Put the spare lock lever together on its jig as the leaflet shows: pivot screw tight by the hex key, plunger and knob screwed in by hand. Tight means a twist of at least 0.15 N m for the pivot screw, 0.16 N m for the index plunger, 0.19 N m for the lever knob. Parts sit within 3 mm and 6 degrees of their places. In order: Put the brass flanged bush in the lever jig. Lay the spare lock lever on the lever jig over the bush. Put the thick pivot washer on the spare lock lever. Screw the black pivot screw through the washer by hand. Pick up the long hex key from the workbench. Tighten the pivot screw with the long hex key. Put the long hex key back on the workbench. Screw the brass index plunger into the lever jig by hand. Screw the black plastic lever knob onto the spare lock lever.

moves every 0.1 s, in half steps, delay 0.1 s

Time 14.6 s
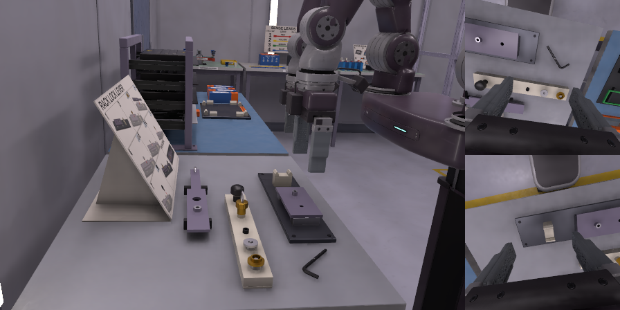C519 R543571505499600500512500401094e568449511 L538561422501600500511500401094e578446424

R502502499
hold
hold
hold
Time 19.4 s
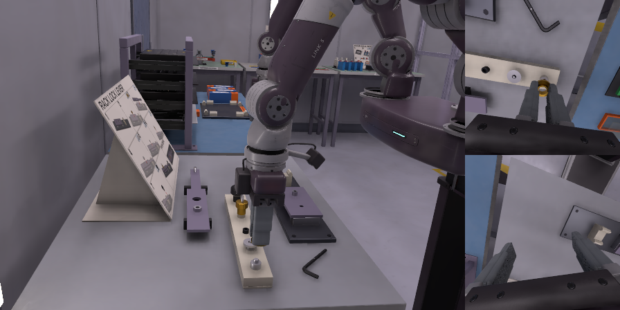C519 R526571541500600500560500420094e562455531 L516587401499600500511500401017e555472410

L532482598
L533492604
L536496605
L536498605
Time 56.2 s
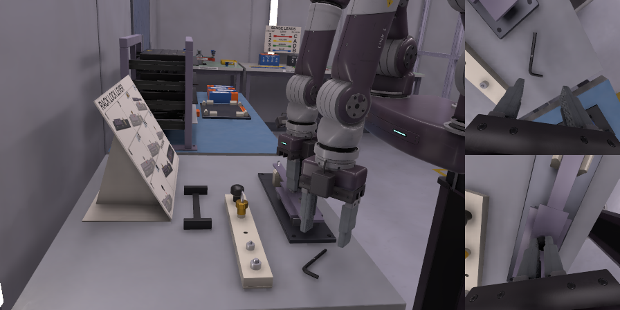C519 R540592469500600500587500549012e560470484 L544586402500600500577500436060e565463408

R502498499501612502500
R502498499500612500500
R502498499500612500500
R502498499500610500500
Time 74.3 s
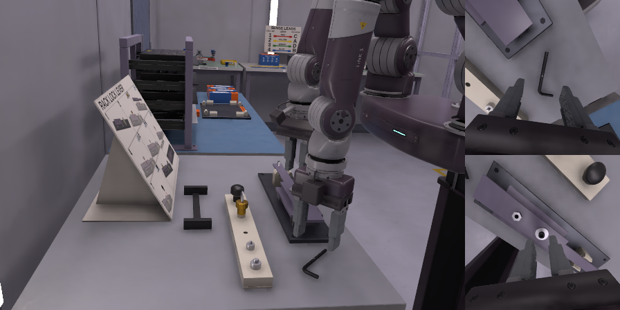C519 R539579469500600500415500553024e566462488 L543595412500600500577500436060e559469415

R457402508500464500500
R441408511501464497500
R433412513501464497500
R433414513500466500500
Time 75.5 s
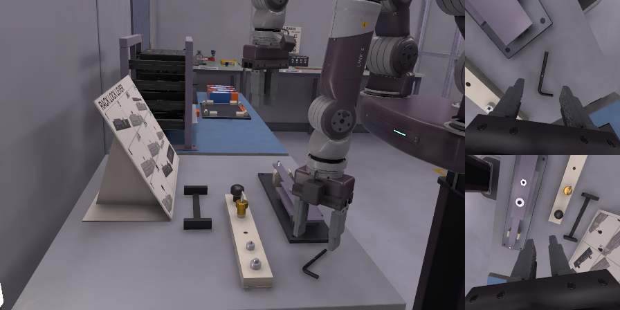C519 R518544473500600500424500435024e570450500 L543595412500600500577500436060e559469415

R501498502500392500500
R503498501500392500500
R503498501499392498500
R503498501497392499500
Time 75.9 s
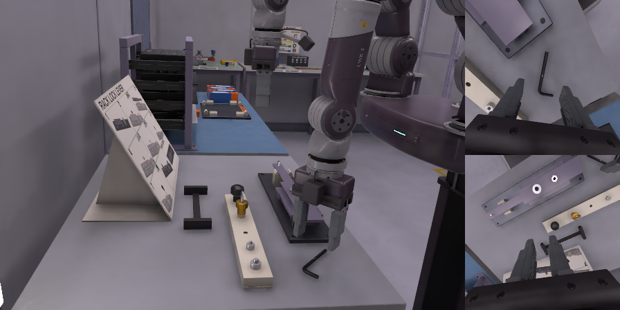C519 R518544473500600500503500400024e570450500 L543595412500600500577500436060e559469415

R501500502498392501500
R503500501500400500500
R503498501500436500500
R503498501500476500500
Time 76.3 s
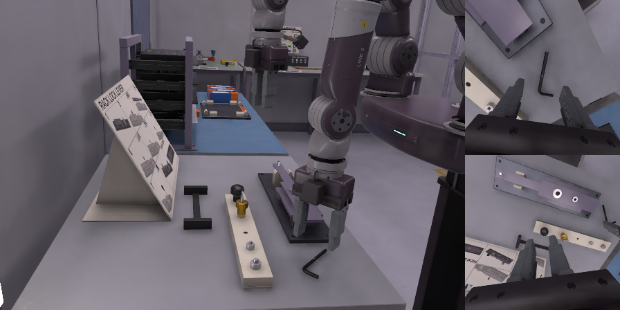C519 R518544473500600500562500421024e570450500 L543595412500600500577500436060e559469415

hold
hold
R501498502 L508516512500500500464
L515534522
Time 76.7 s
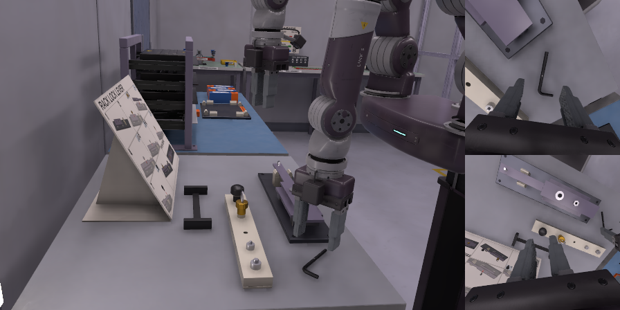C519 R518544473500600500565500424024e570450500 L543595412500600500577500436060e559469415

L519540524
L515532522
L512526514
Re500502500 L505518506e485518501
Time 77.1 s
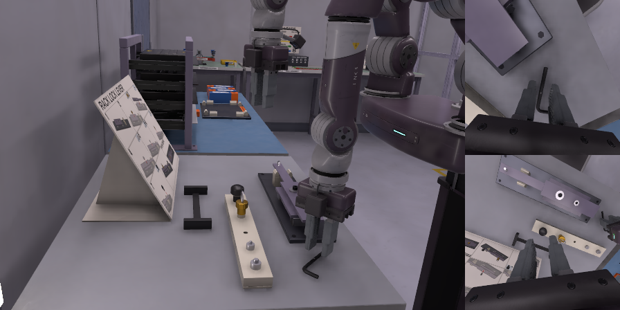C519 R518544473500600500565500424024e570450500 L546603417500600500577500436024e555476417

L501512502e486514498
L500510500e490510498
L500506500e493508499
L503502501e496504500
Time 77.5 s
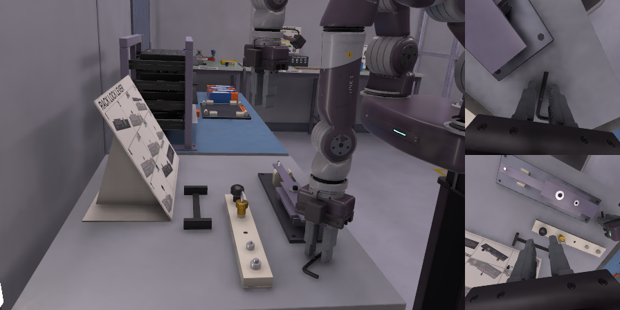C519 R518544473500600500565500424024e570450500 L547606417500600500577500436024e553479417

Le498502501
L503500501
hold
L503498501500500500476
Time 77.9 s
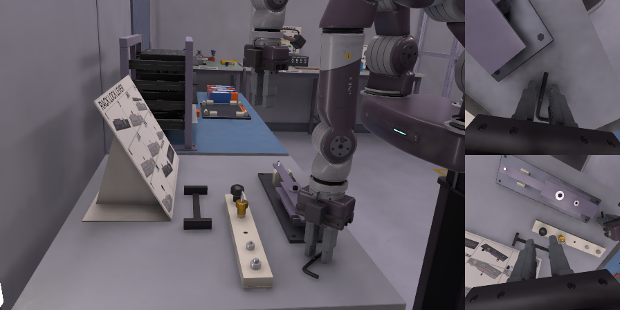C519 R518544473500600500565500424024e570450500 L547606417500600500577500436024e552479417

hold
hold
hold
L500498500
L500488500
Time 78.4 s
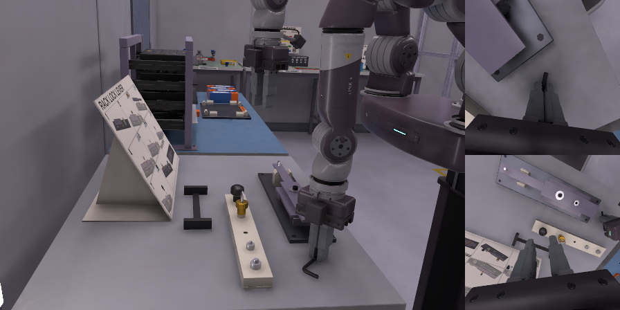C519 R518544473500600500565500424024e570450500 L547606417500600500577500436006e552479417

L503474501
L503462501
L501452502
L501440502e538448506
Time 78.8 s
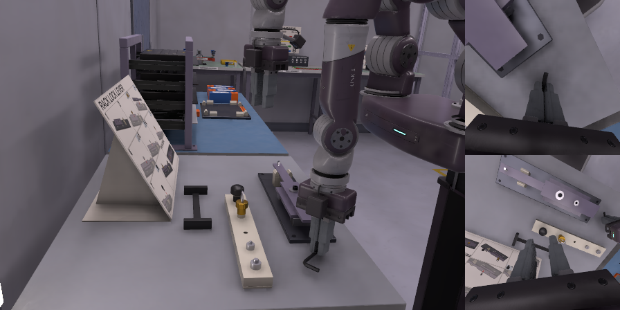C519 R518544473500600500565500424024e570450500 L547602417500600500577500436006e554475417

Re498500501 L503434501e550444507
L503440501
L501454502
L501476502
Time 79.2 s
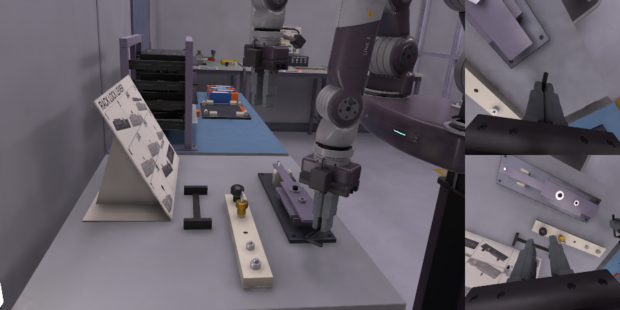C519 R518544473500600500565500424024e570450500 L547589417500600500577500436006e563464419

hold
hold
hold
hold
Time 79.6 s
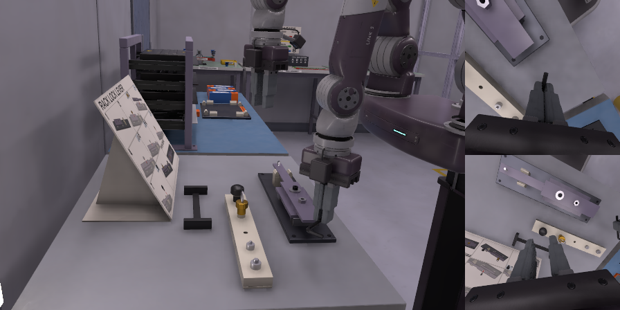C519 R518544473500600500565500424024e569450500 L547586417500600500577500436006e565462419

hold
L486492507498508510500
L467486514495514518500
L459484520495518522500
L458484523497520526500
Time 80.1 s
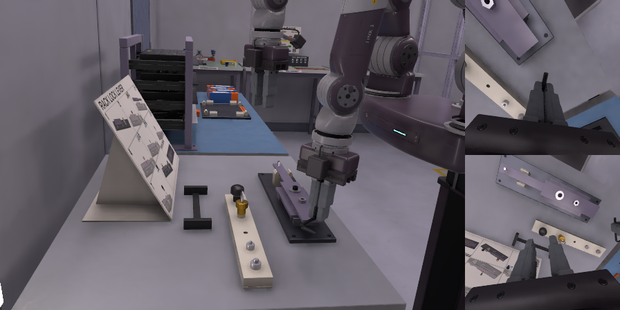C519 R518544473500600500565500424024e570450500 L543585418494600499573504432006e566461421

L459482525495522527500
R503498501 L458480527494524529500
L459480529493524530500
L459480531493524532500
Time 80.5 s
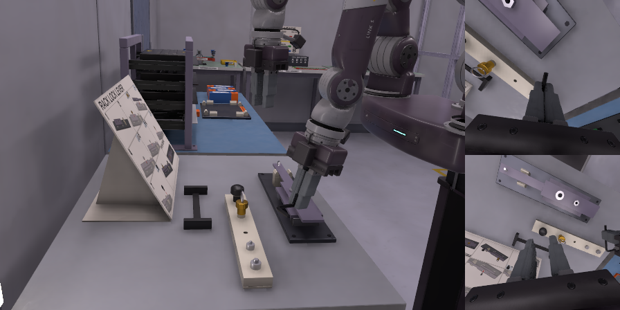C519 R518544473500600500565500424024e570450500 L533581424472596499557516419006e569459425

L462480532493522532500
L467480532493522532500
L471480532493522532500
L476480532493522532500
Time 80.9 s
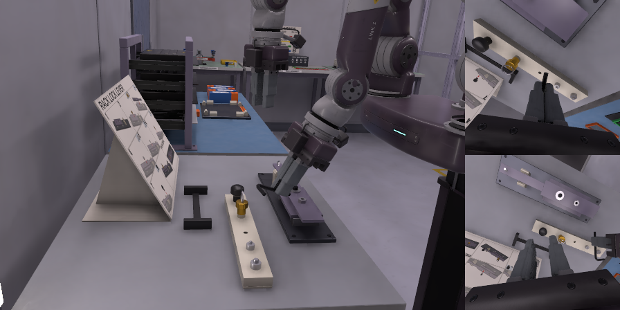C519 R518544473500600500565500424024e570450500 L526578430453588500541522412006e570460428

L478480533493522532500
Re499500498 L483480533493522532500e503520514
L488482535493524532500e499524512
Re500500500 L493484535493524532500e495526509
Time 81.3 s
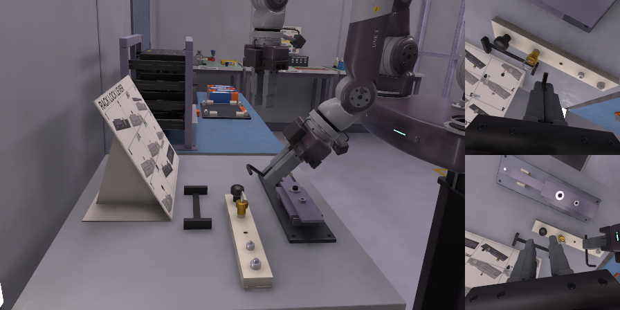C519 R518544473500600500565500424024e570450500 L521574436434575506521525405006e570462432

L495484536494526529500
L499484534494526529500
L502486532496528529500
L505486533498528528500
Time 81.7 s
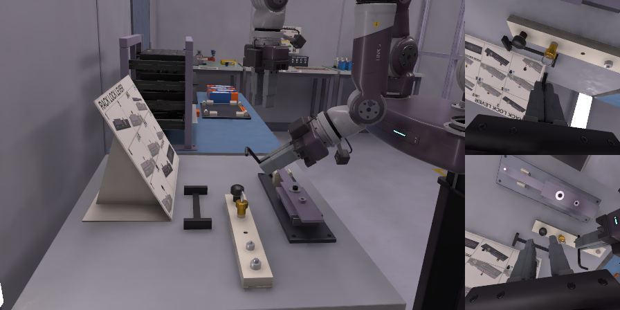C519 R518544473500600500565500424024e569450500 L519571444422560516497523403006e569468434

L508488534498530528500
L511488532498530528500
L514488533500530527500
L517488534502530526500
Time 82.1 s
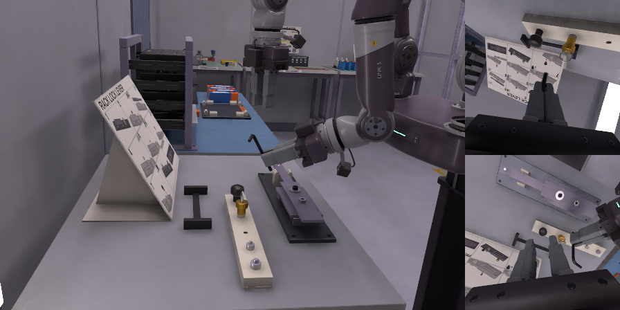C519 R518544473500600500565500424024e569450500 L521568451416544533473518406006e566475432

L519488535502530528500
L521490534502530528500
L526490534504530527500
L527490533504530527500
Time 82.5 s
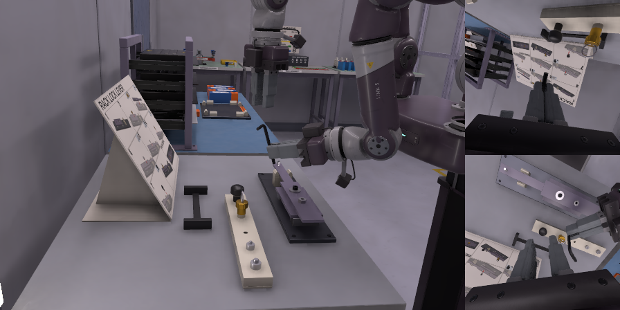C519 R518544473500600500565500424024e570450500 L524566458418527551450512414006e563483428

L530490534506530526500
L533492535508530525500
L534492532507526523500
L529494528505522520500
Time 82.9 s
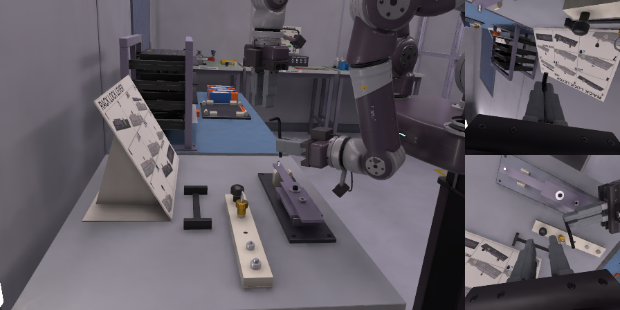C519 R518544473500600500565500424024e570450500 L530564465428509568432505427006e561491424

L520496517504516513500
L510498506
hold
hold
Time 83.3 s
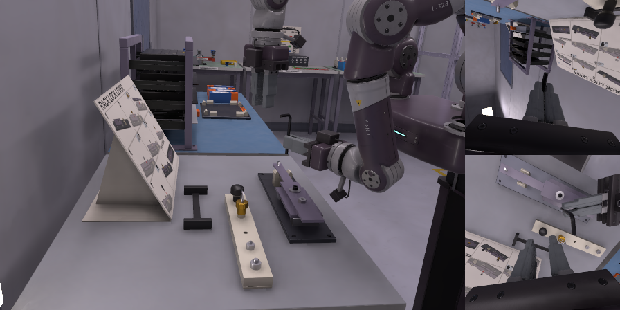C519 R518544473500600500565500424024e570450500 L535563469435500576424500435006e561496423

R507498501
R530496494
R557496485500498500500
R573504482 L503498501
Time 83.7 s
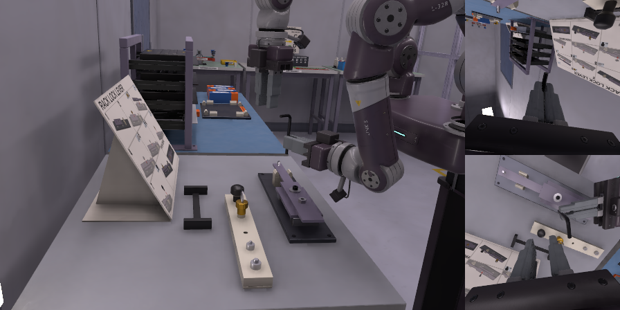C519 R521544472500600500565500424024e571449500 L534563469435500576424500435006e561496423

R574518484
R548536490
R521546497
R504536500
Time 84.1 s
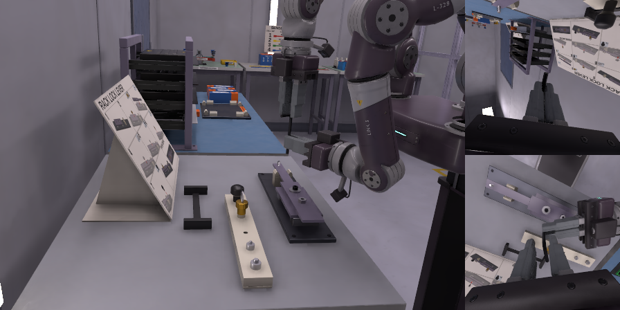C519 R534551468500600500566500425024e576448499 L535563469435500576424500435006e561496423

R500516500
hold
hold
R504498503500500500476
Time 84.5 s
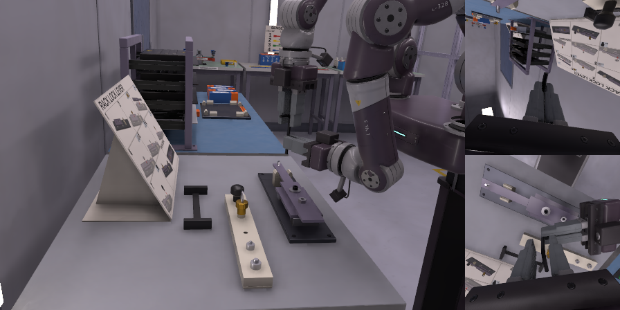C519 R533553468500600500566500425024e575449498 L534563469435500576424500435006e561496423

hold
hold
hold
hold
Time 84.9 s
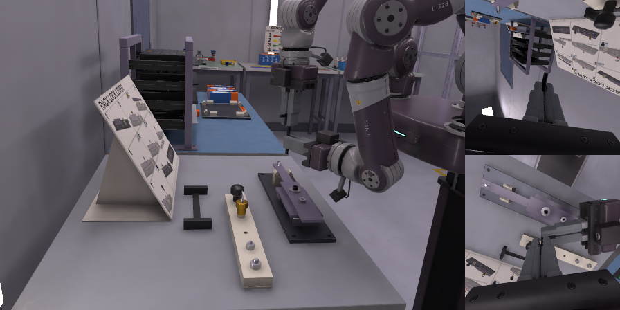C519 R533553468500600500566500425005e575449498 L534563469435500576424500435006e561496423

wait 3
R503500501
hold
hold
L501498502500500500514
L501498502500500500512
hold
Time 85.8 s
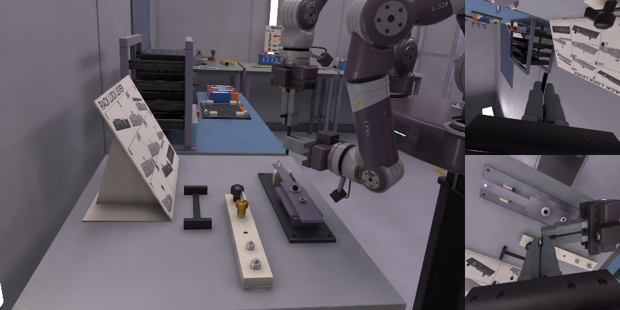C519 R534553468500600500566500425005e575449498 L534563469435500576424500435020e561496423

R502498499
L511502490497500499500
L524506471496500495500
L526516458488500488500
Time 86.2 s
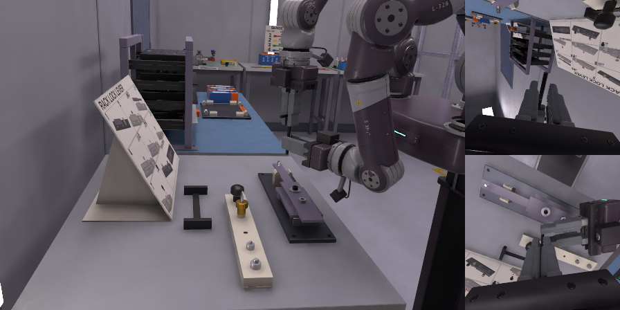C519 R534553468500600500566500425005e575449498 L535564468435501576424499435018e561496422

L516526456480500481500
R505502502501494502500 L509534460472500476500
R508512503500486500500 L506538462469500473500
R513522505498478501500 L503534465472500476500
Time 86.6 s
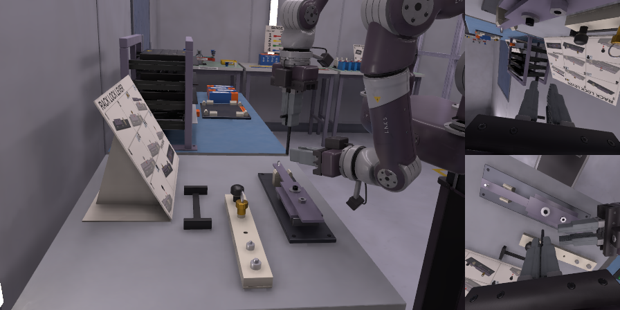C519 R534553468500600500567500426005e575449498 L538569459436518575424500435018e564491412

R516528506498474501500 L503528470477500480500
R518528505500470500500 L504520480484500486500
R518530505500468500500 L503508492491500491500
R518530505500468500500 L502500499496500497500
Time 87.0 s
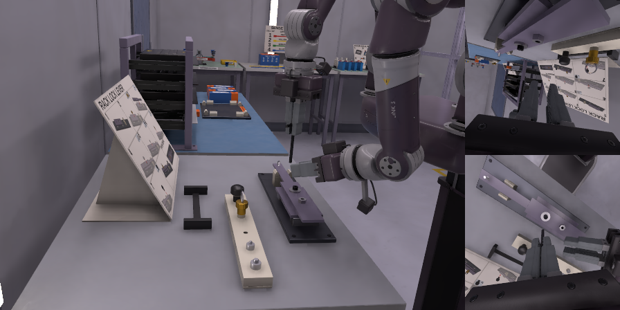C519 R536559469500600500579500439005e574451496 L539575453440539570424500435018e566485409

R518530505500468500500
R517528503500472500500
R512522503498478501500
R511518504498486501500
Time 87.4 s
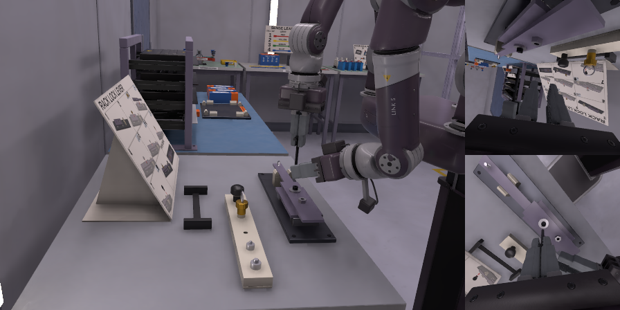C519 R540567469500600500592500461005e572454494 L539575452441541570424500435018e566484409

R506520504
R504520503500498500500
R501516502
R501508502
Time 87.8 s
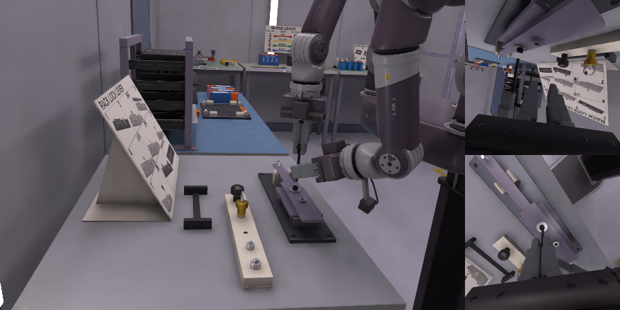C519 R541571469500600500594500465005e571455493 L539575452441541570424500435018e566484409

R503502501
hold
hold
hold
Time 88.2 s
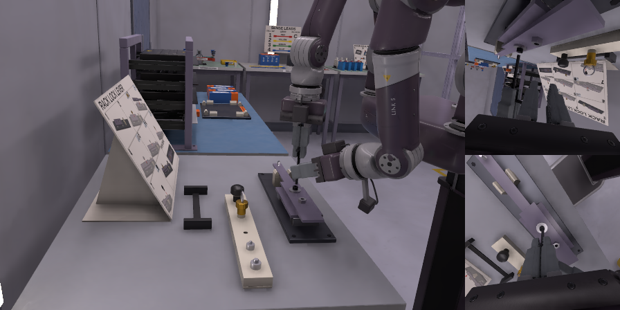C519 R541572469500600500594500465005e570456492 L539575452441541570424500435018e566484409

R499500503
R498500505
R500504504
R502508504
